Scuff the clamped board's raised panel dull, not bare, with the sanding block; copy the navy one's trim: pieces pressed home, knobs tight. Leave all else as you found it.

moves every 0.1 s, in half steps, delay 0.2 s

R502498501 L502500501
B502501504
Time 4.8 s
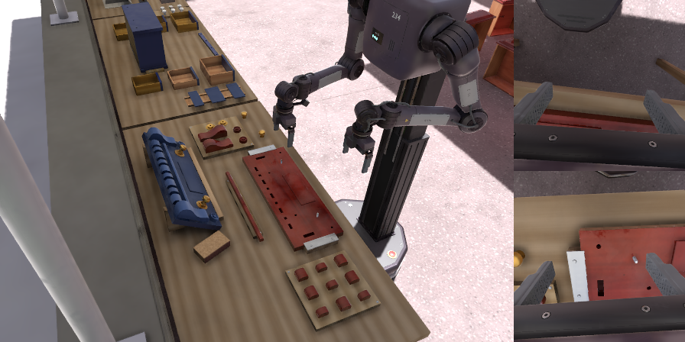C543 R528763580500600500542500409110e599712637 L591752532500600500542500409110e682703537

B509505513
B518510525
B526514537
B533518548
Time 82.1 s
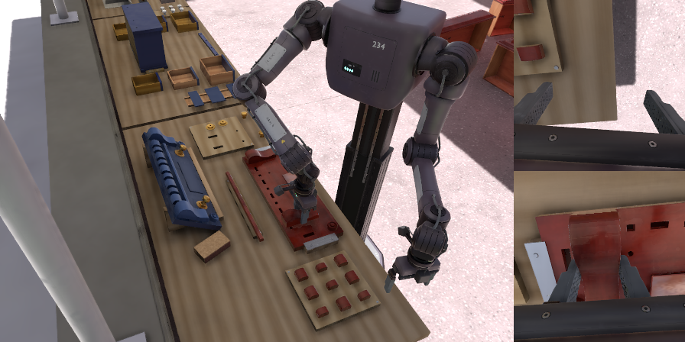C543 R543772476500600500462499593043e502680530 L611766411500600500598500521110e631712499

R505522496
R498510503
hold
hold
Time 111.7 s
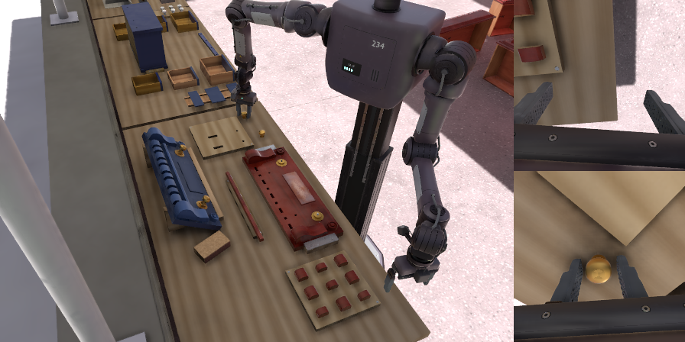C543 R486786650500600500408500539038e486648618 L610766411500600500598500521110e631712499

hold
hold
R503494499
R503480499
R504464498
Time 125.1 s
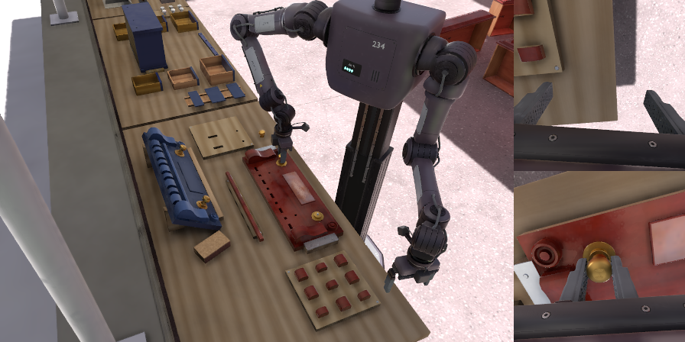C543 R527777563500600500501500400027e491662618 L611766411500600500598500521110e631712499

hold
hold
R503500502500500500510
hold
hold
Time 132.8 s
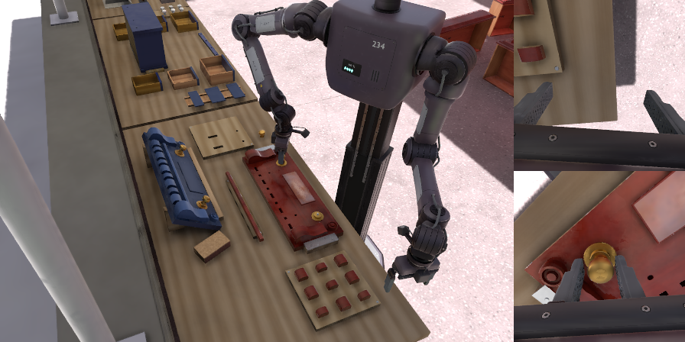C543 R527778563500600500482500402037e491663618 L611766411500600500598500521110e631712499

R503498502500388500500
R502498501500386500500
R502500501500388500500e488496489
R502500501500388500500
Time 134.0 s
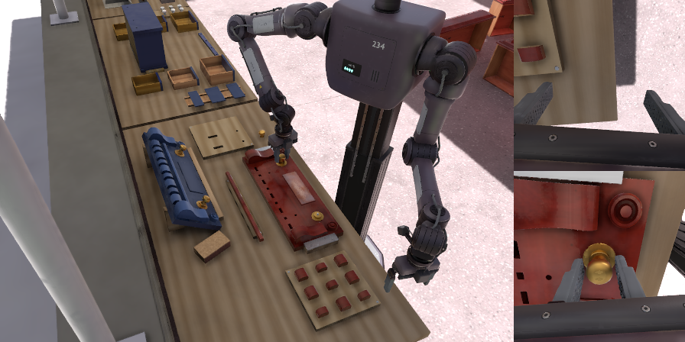C543 R527778563500600500572500569037e487662614 L611766411500600500598500521110e631712499

R502500501500388500500
R502500501500388500500
R503498502500386500500
R502498501500386500500
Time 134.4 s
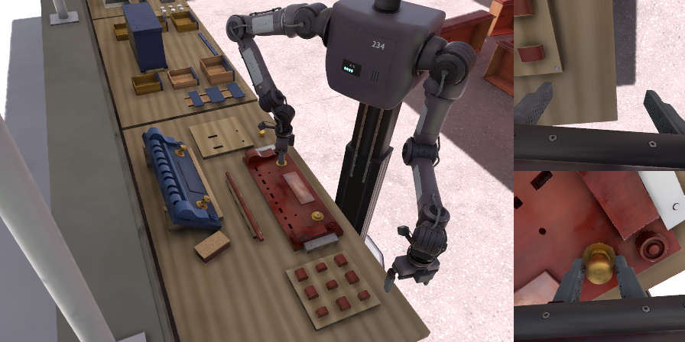C543 R527778563500600501493499600037e486661612 L610766411500600500598500521110e631712499

R500500500498388499500
R502500501498388499500e494496491
R502498501499386502500
R503498499500386500500
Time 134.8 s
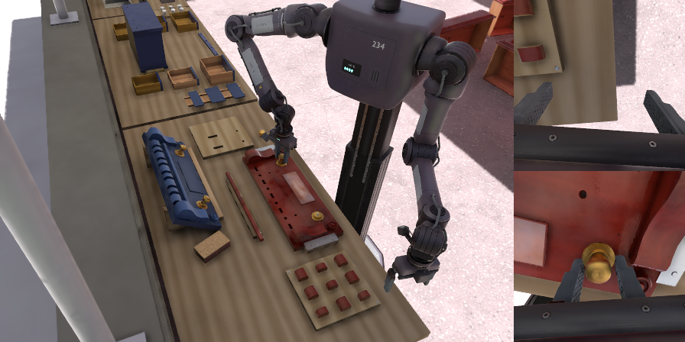C543 R527778563500600500419500559037e485661611 L611766411500600500598500521110e631712499

R503500499500386500500
R502500501500414500500
R503500502500460500500
R503500502
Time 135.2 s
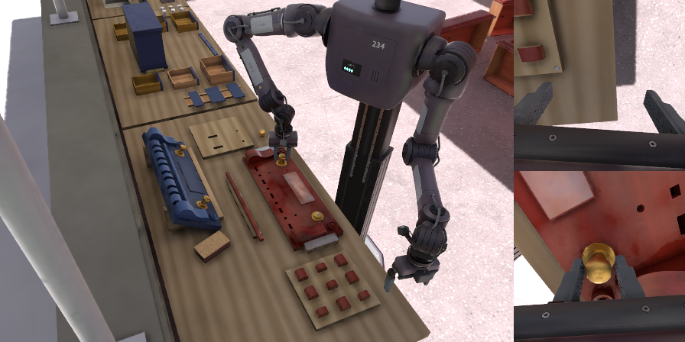C543 R527778563500600500402500479037e484660610 L610766411500600500598500521110e631712499

hold
R502498501
R502498501500500500463
hold
hold
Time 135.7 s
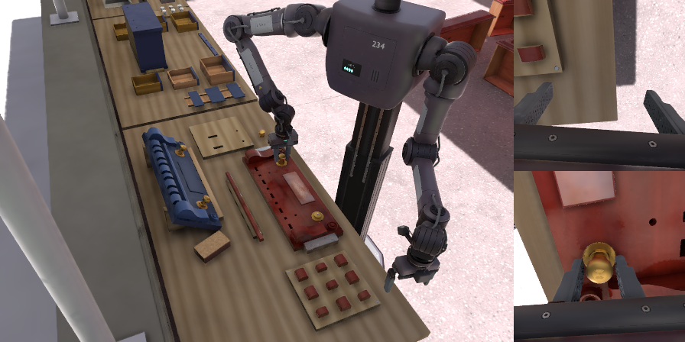C543 R527778563500600500405500469037e484660610 L611766411500600500598500521110e631712499

hold
hold
hold
R502500501500526500500
R502500501500572500500
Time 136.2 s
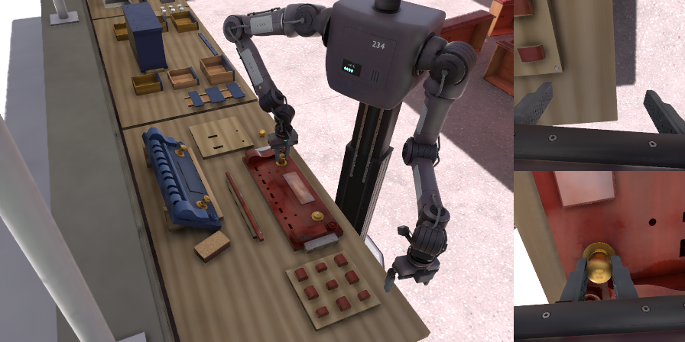C543 R527778563500600500405500469027e484660610 L611766411500600500598500521110e631712499

R502500501500604500500
R502500501500614500500
R502500501500614500500
R500500500500614500500
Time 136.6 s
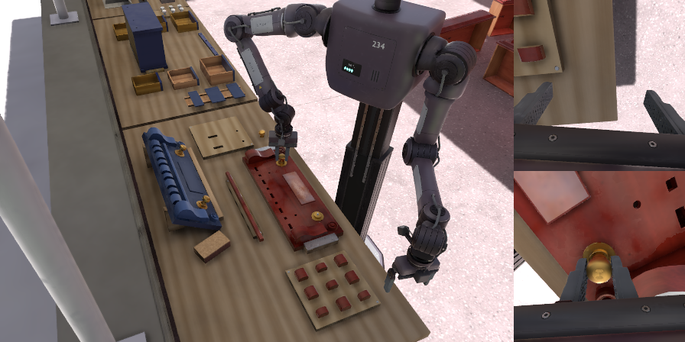C543 R527778563500600500404500527027e485661611 L611766411500600500598500521110e631712499

R500500500500614500500e500502500
R499500502500614500500
R499500502500614500500
R499500502500614500500
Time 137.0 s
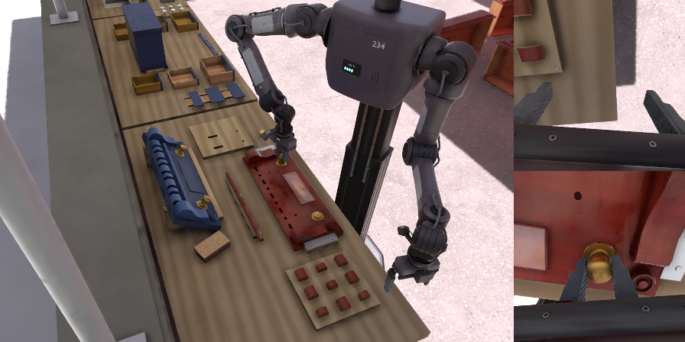C543 R527778563500600500459500591027e486661612 L611766411500600500598500521110e631712499

R499500502500614500500
R499500502500614500500
R499500502500614500500
R499500502500614500500
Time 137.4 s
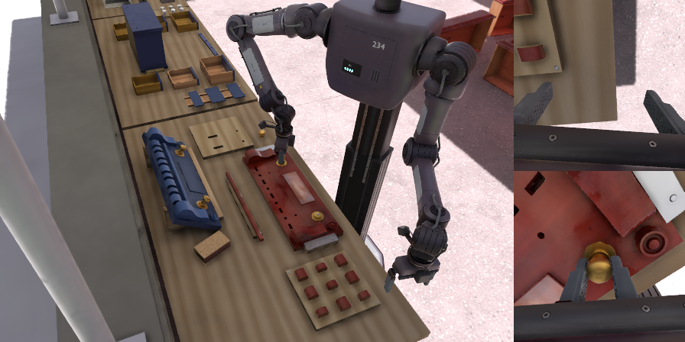C543 R527778563500600500544500590027e487662613 L611766411500600500598500521110e631712499

R501500503500614500500
R501500503500614500500
R501500503500614500500
R501500503500614500500
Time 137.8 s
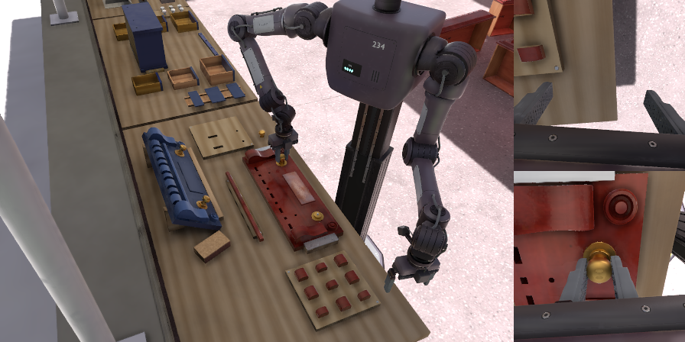C543 R527778563500600500597500523027e488662615 L611766411500600500598500521110e631712499

R501500503500614500500e502500501
R501500503500614500500
R501500503500614500500
R501500503500614500500
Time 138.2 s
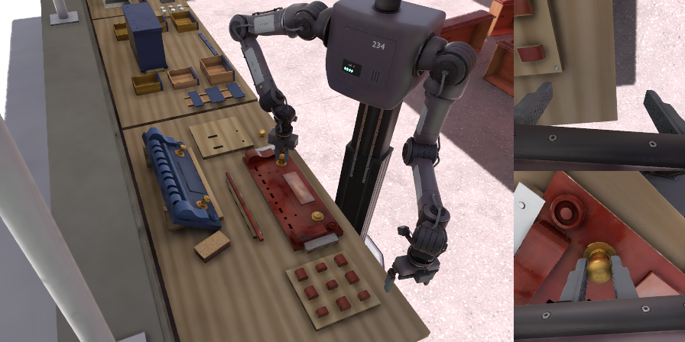C543 R527778563500600500580500440027e489662616 L611766411500600500598500521110e631712499

R501500503500614500500
R501500503500614500500
R502500501500588500500
R502500501500542500500
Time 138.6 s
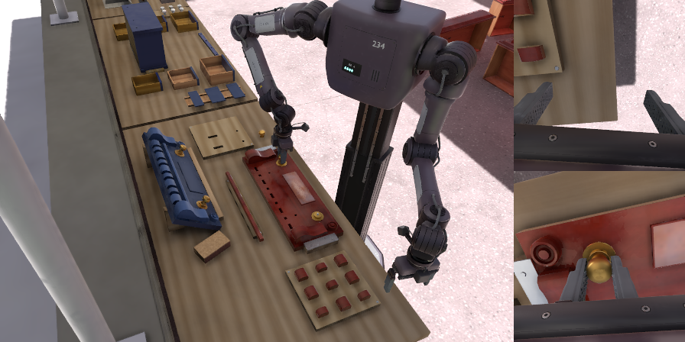C543 R527778563500600500505500400027e491663618 L611766411500600500598500521110e631712499

hold
hold
R500500500500500500510
hold
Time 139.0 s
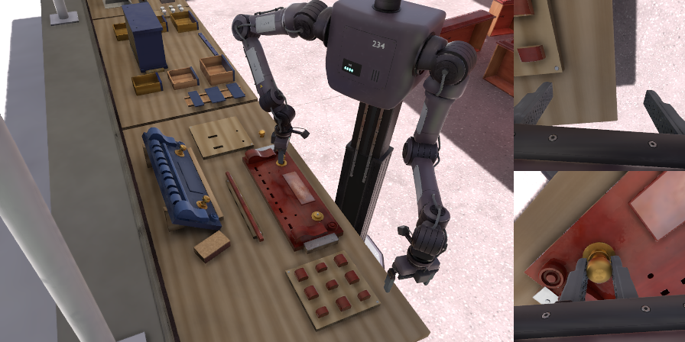C543 R527778563500600500476500403027e491663618 L611766411500600500598500521110e631712499

hold
hold
hold
hold
R503498502500492500500
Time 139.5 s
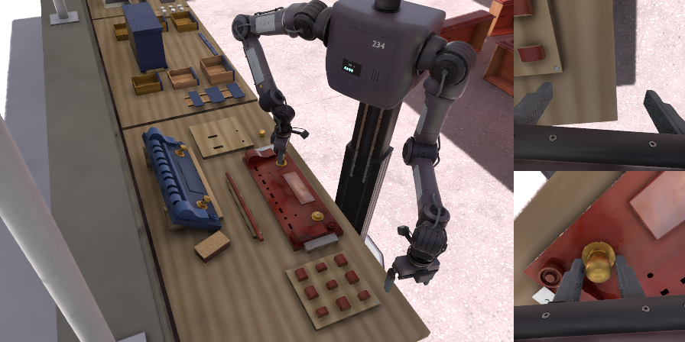C543 R526778563500600500475500403037e491663618 L610766411500600500598500521110e631712499

R503498502500454500500
R502500501500414500500
R502500501500398500500
R502498501500396500500
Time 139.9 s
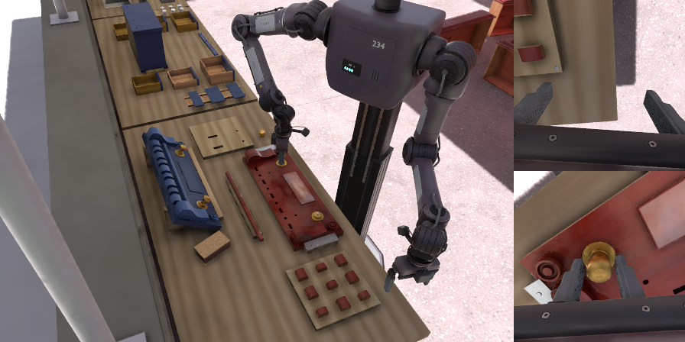C543 R526778563500600500510500400037e491663617 L611766411500600500598500521110e631712499

R503498502500394500500
R502500501500394500500
R502500501500396500500
R502498501500396500500
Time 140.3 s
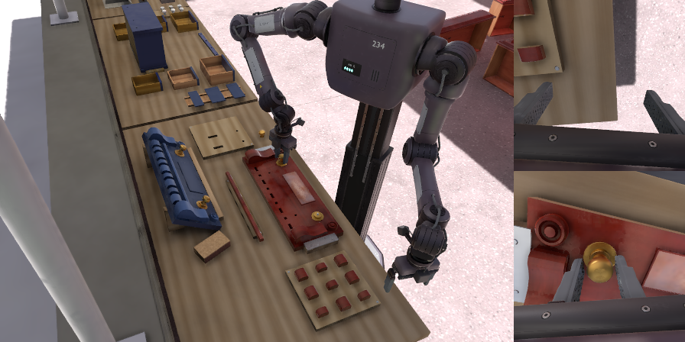C543 R526778563500600500579500439037e489663616 L610766411500600500598500521110e631712499

R502498501500394500500e489496488
R502500501500394500500
R502500501500394500500
R503498502500394500500
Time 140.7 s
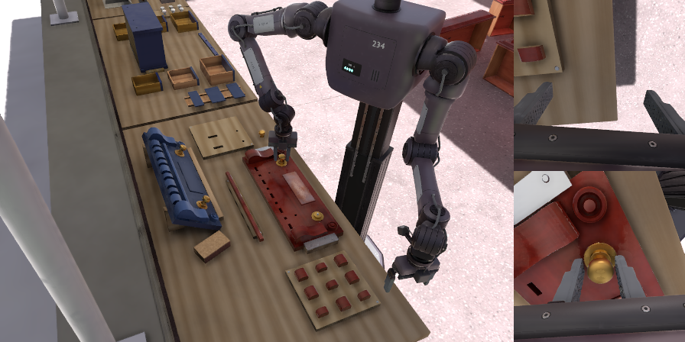C543 R526778563500600500599500515037e488662614 L611766411500600500598500521110e631712499

R502498501500394500500
R502498501500394500500
R502500501500396500500
R503500502500394500500
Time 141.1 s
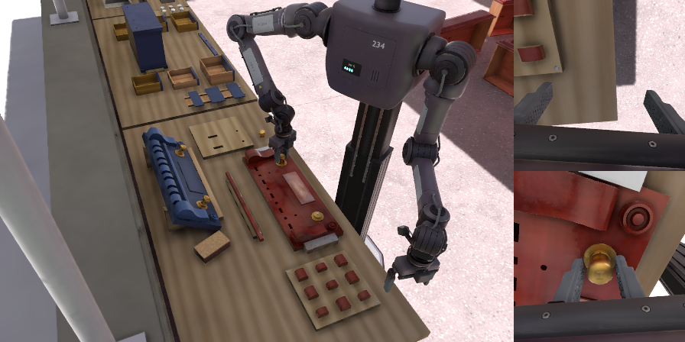C543 R526778563500600500557500582037e487661613 L611766411500600500598500521110e631712499

R502498501500394500500
R502498501500402500500
R502500501500440500500
hold
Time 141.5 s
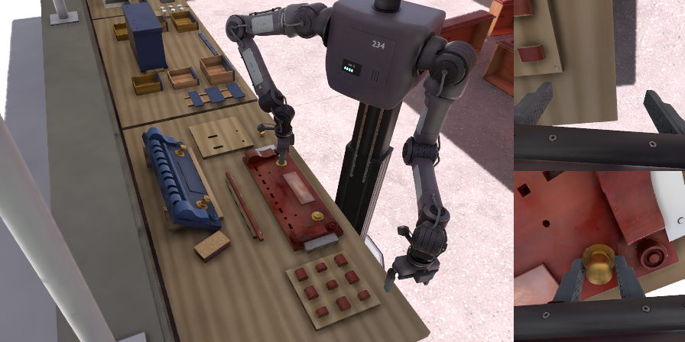C543 R526778563500600501481499598037e486661612 L610766411500600500598500521110e631712499

hold
R502498501500500500500
hold
R503498499499500502463
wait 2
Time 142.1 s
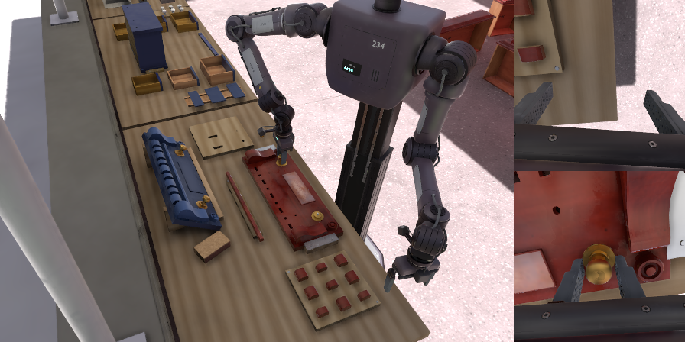C543 R526778563500600500473500596037e486661612 L611766411500600500598500521110e631712499

R502500501
hold
hold
R502500501500508500500
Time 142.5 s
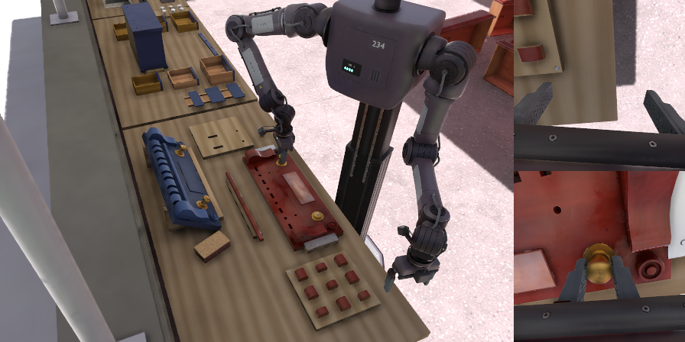C543 R527778563499600500473500596027e486661612 L611766411500600500598500521110e631712499

R502500501500544500500
R502500501500584500500
R502500501500600500500
R502500501500602500500
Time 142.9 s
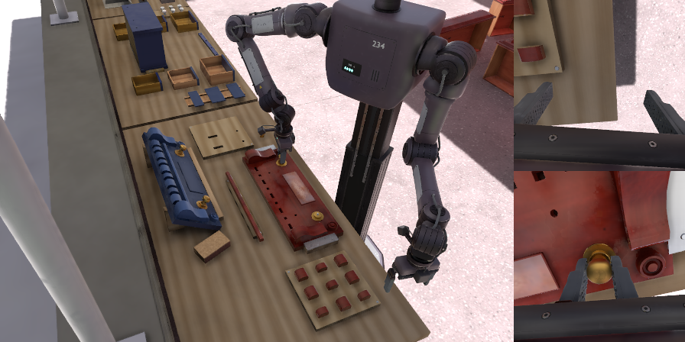C543 R527778563500600500496500600027e486661613 L611766411500600500598500521110e631712499

R502500501500604500500
R502500501500604500500
R502500501500604500500e499500502
R502500501500604500500
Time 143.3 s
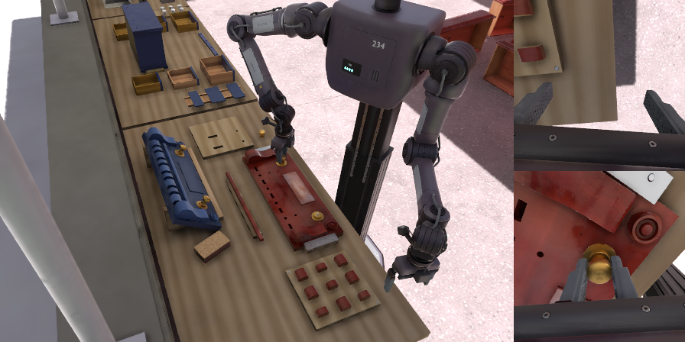C543 R527778563500600501569500573027e488662614 L611766411500600500598500521110e631712499

R500500500500604500500
R500500500500604500500
R500500500500604500500
R500500500500604500500
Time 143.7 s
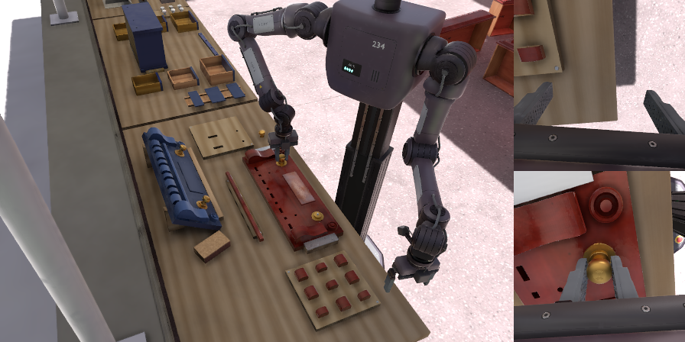C543 R527778563500600500600500502027e488662615 L611766411500600500598500521110e631712499

R500500500499604502500
R500500500499604502500
R500500500500604500500
R499500502500604500500
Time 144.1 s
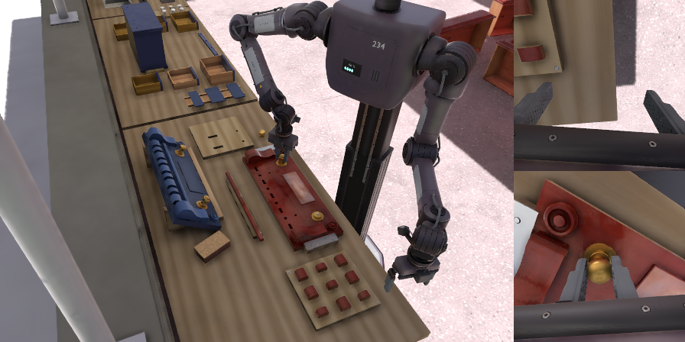C543 R527778563501600500571500430027e490662616 L611766411500600500598500521110e631712499

R499500502500604500500
R499500502502600501500e502502501
R499500502502572501500
R499500502500546500500
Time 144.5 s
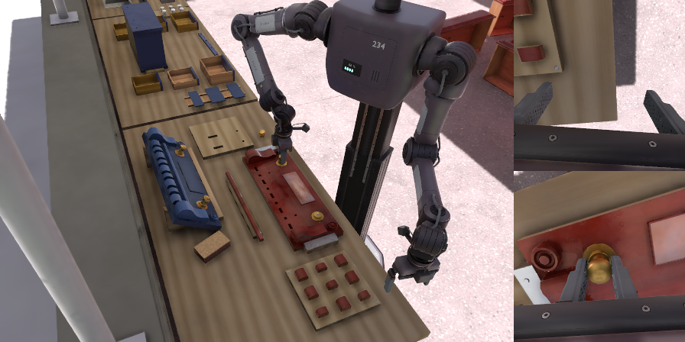C543 R527778563501600500500500400027e491663618 L611766411500600500598500521110e631712499

R500500500500536500500e516508516 L502500501
R503500499500534500500e542518535
R503500499499534502500e563524547
R503500499499534502500e570524549
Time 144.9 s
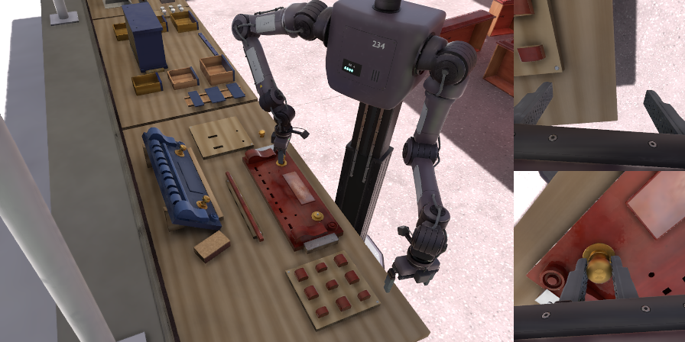C543 R527778563501600500466500406027e495664621 L611767411500600500598500521110e631712499

R503500499500538500500e583528548
R504502498500552500500e623538553
R501502498500566500500e661544550
R500502500499574502500e679542530
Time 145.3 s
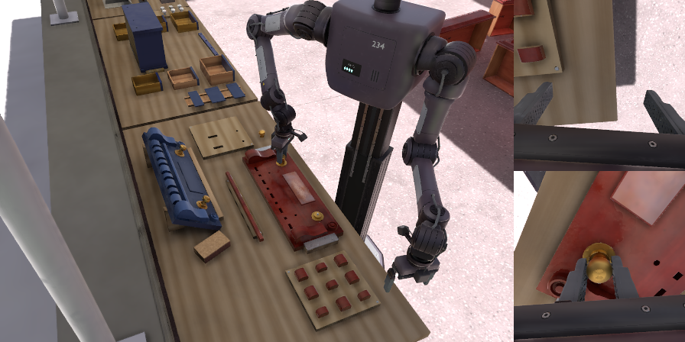C543 R527778563501600500442500419027e514670633 L610766411500600500598500521110e631712499

R500502500501582503500e685540503
R502502501502584501500e679534477
R502502501500560500500e621520473
R502500504500526500500
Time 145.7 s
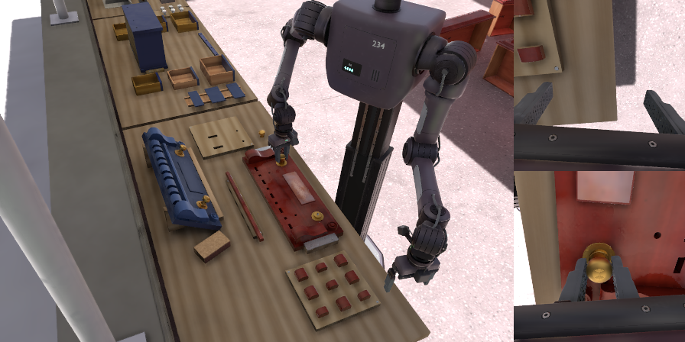C543 R527778563500600500407500463027e554679634 L611766411500600500598500521110e631712499

hold
hold
R502500504500504500510
hold
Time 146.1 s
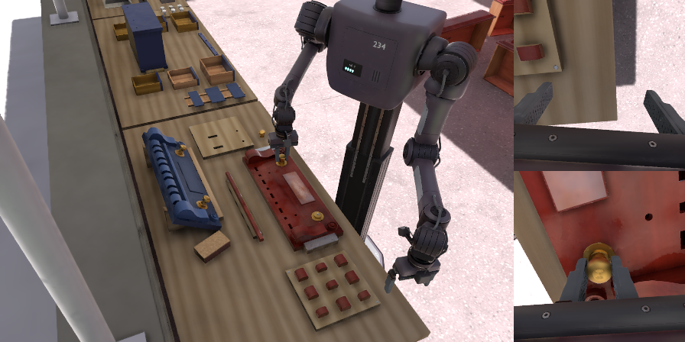C543 R527778563500600500402500480027e559679633 L611767411500600500598500521110e631712499

hold
hold
R503500499
hold
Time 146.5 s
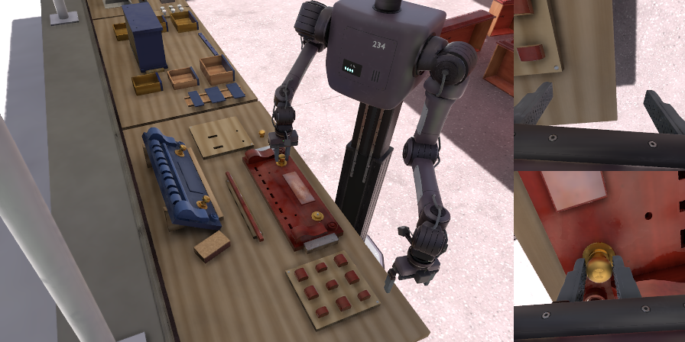C543 R527778564500600500402500481037e560679633 L611766411500600500598500521110e631712499

hold
hold
hold
R502482501500498500503e527500492
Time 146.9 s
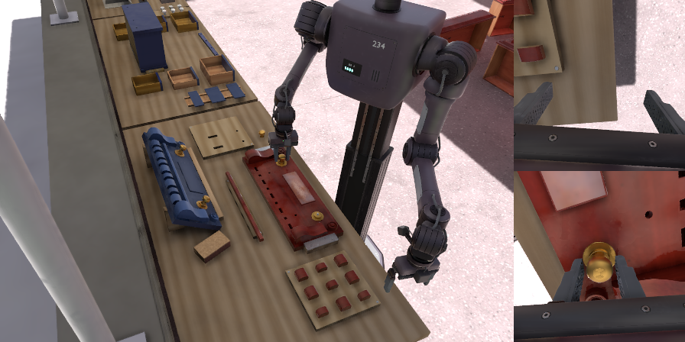C543 R527778563500600500402500482037e560679633 L611766411500600500598500521110e631712499

R501462503500496500500e556498484
R497450512500480500500e565494481
R491450525500460500500e564494476
R486474543500436500500e548492482
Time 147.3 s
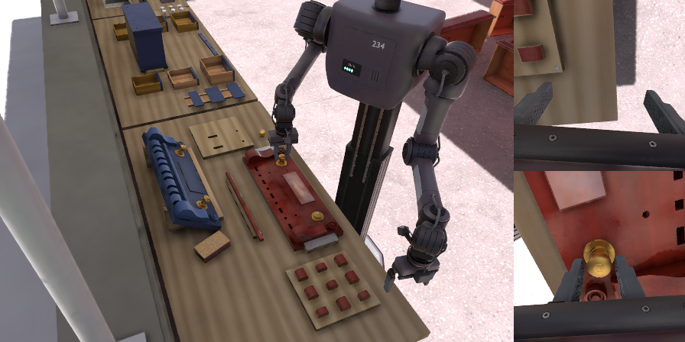C543 R527773564500600500402500478040e569678630 L611766411500600500598500521110e631712499

R481500554500416500500e511486505
R479512560500410500500e460470538
R475514563500408500500e431456557
R475514563500406500500e462466535
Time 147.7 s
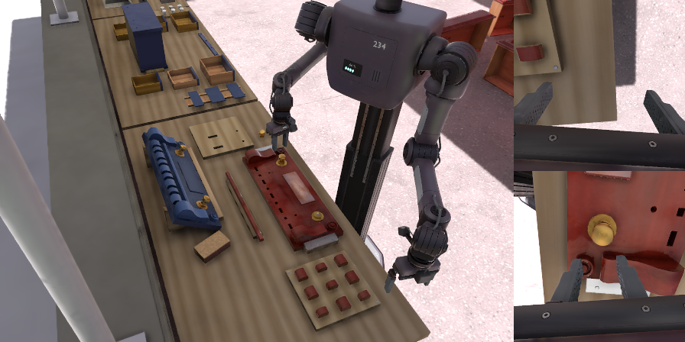C543 R523768573500600500427500432040e572674632 L611767411500600500598500521110e631712499

R479514560500406500500e511488502
R483512558500406500500e528500490
R483512558500406500500e520500492
R480512559500406500500e509500497
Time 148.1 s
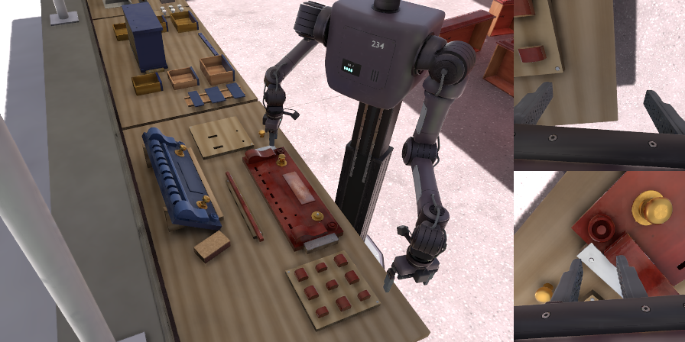C543 R517772587500600500491500400040e570670636 L610766411500600500598500521110e631712499

R477514559500406500500e504500501
R476514561502408501500e501498503
R478512562502408501500e496498502
R480512559500408500500e492498504
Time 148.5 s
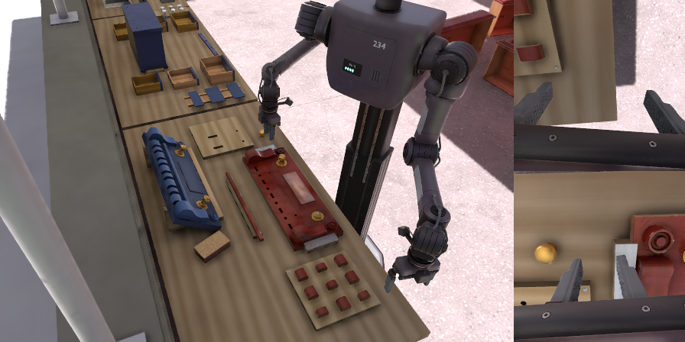C543 R513775600501600500559499419040e570670635 L611766411500600500598500521110e631712499

R482512553500414500500e489498505
R488508540500436500500e489498505
R492504526500458500500e493500503
R497502512500478500500
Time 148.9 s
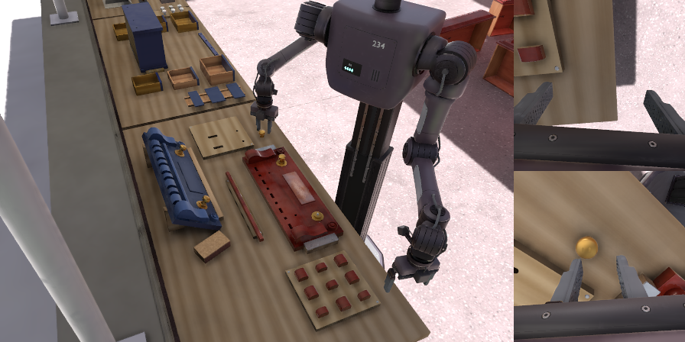C543 R508778612500600500596500472040e568669636 L611766411500600500598500521110e631712499

hold
hold
hold
R502510501e504510493
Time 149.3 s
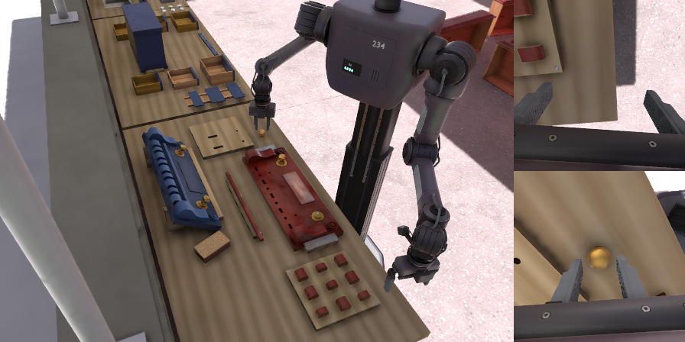C543 R507778614501600500599499486040e567669637 L611766411500600500598500521110e631712499

R502520501e510522485
R500526500e512530479
R500528500e514532476
R502524501e513528477
